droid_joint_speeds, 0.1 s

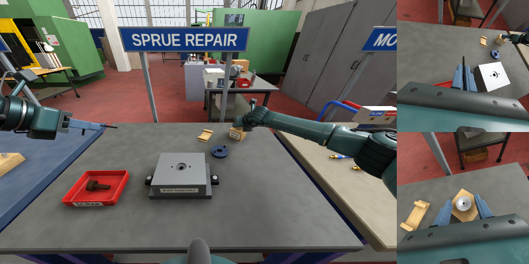R joints 85 36 -93 74 -130 46 52, 716 -218 79, 76 4 -65, 6 -100 1, 52. L joints 104 92 -83 126 -83 56 17, 442 305 241, 67 -40 -63, -40 -91 14, 4. Torso joints 379. Base. Head 0 34. Camera 118 0 444, 82 0 -57, 0 -100 0

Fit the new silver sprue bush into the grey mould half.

[0.00, 0.00, 0.00, 0.00, 0.00, 0.00, 0.00, 0.53, 0.00, 0.00, 0.00, 0.00, 0.00, 0.00, 0.00, 1.00, 0.000, 0.000, 0.000, 0.00, 0.00, 0.00]
